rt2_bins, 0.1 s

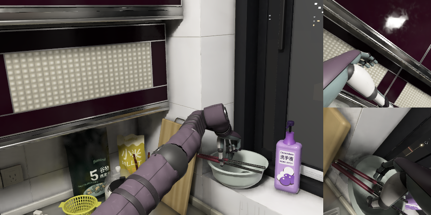R 337 -962 103, 0 -2 -100, 31 -95 2, 53, tips 15 8 139, 23 76 141, 6 76 140, -9 32 70, -22 32 63. L 423 43 563, 53 -84 -12, -81 -46 -38, 114, tips 15 24 137, 21 -109 141, 4 -109 141, -13 -110 136, -28 -111 118. Camera -452 -84 644, 78 -57 -26, -60 -80 -5

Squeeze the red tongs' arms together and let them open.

0 128 128 128 128 128 128 137 128 128 128 128 128 128 128 128 128 128 128 128 128 128 128 128 128 128 128 128 128 0 128 128 128 128 128 128 128 128 128 128 128 128 128 128 128
